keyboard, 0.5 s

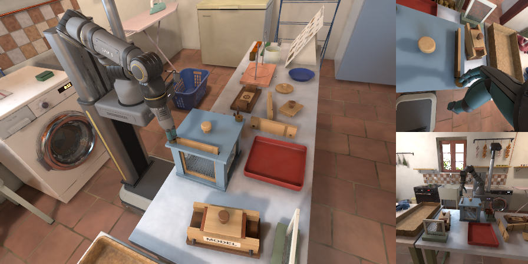R -140 438 509, -19 86 48, 32 52 -79, 50, tips 12 8 105, 20 71 105, 5 71 105. Base. Camera 659, -7 67 74, 100 10 0

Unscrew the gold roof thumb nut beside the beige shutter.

> a12 f3 s14 q48
